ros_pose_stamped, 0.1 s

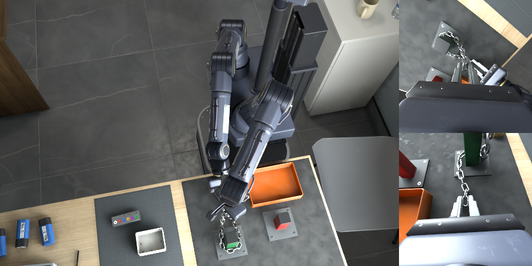R 240 512 800, -4 74 -67, 100 5 0, 14. L 262 570 940, 3 2 -100, 44 -90 0, 14. Camera 426 912 2319, -8 -43 -90, -98 19 0
right_pose: {position: {x: 0.2395, y: 0.5122, z: 0.8002}, orientation: {x: -0.630, y: -0.661, z: -0.280, w: 0.296}}
right_gripper: {position: 0.0142}
left_pose: {position: {x: 0.2622, y: 0.5705, z: 0.9401}, orientation: {x: -0.974, y: -0.227, z: -0.017, w: 0.006}}
left_gripper: {position: 0.0138}

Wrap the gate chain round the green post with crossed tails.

right_pose: {position: {x: 0.2386, y: 0.5115, z: 0.7993}, orientation: {x: -0.630, y: -0.661, z: -0.281, w: 0.296}}
right_gripper: {position: 0.0000}
left_pose: {position: {x: 0.2205, y: 0.5683, z: 0.9182}, orientation: {x: -0.988, y: -0.153, z: -0.013, w: 0.004}}
left_gripper: {position: 0.0000}
